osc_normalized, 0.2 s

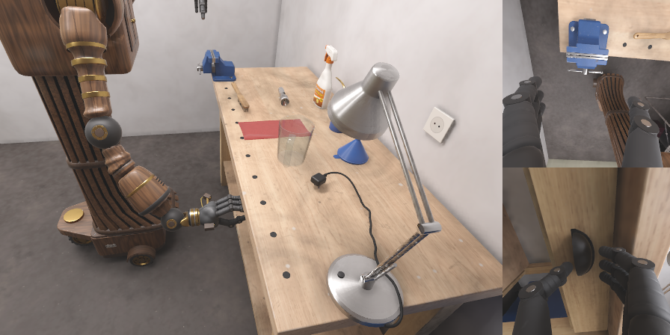R 487 -572 51, 100 -3 3, -3 0 100, 40, tips 0 -30 145, 23 28 146, 0 28 146, -23 28 146. L 435 370 482, 0 0 -100, 0 -100 0, 126, tips 0 76 145, 23 -74 147, 0 -74 147, -23 -74 147. Camera 344 -1212 776, 19 76 -63, 98 -20 6

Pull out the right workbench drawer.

[0.103, 0.003, -0.002, 0.000, 0.000, 0.000, 0.37, 0.000, 0.000, 0.000, 0.000, 0.000, 0.000, 0.000, 0.000, 0.000, 0.000, 0.000, 0.000, 0.000, 0.000, 0.000, 0.000, 0.000, 0.000, -1.00, 0.000, 0.000, 0.000, 0.000, 0.000, 0.000, 0.000, 0.000, 0.000, 0.000, 0.000, 0.000]
